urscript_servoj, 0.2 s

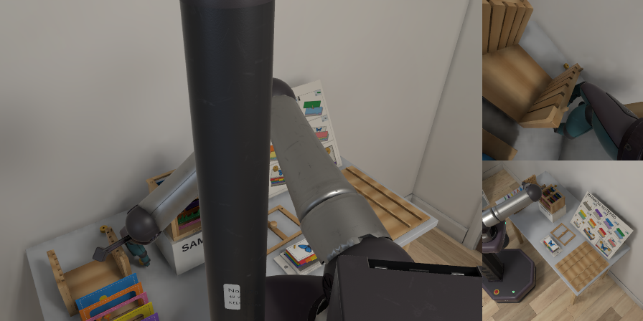R joints -26 76 46 94 54 -48 -83, 379 464 29, 10 -10 -99, 71 71 0, 36, tips 15 21 124, 23 71 126, 6 72 125, -10 40 66, -21 39 60. Torso joints 736. Base. Camera -286 121 811, 81 10 -57, 12 -99 -1
servoj([-0.4549, 1.3227, 0.8076, 1.6365, 0.9378, -0.8360, -1.4540])
rq_move(161)
set_thumb([0.015, 0.021, 0.124])
set_index([0.023, 0.071, 0.126])
set_middle([0.006, 0.072, 0.125])
set_ring([-0.010, 0.040, 0.066])
set_little([-0.021, 0.039, 0.060])
set_torso([0.736])
set_base([0.000, 0.000, 0.0000])

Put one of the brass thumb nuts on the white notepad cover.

servoj([-0.4586, 1.3451, 0.7951, 1.6255, 0.9108, -0.8322, -1.4355])
rq_move(160)
set_index([0.023, 0.072, 0.126])
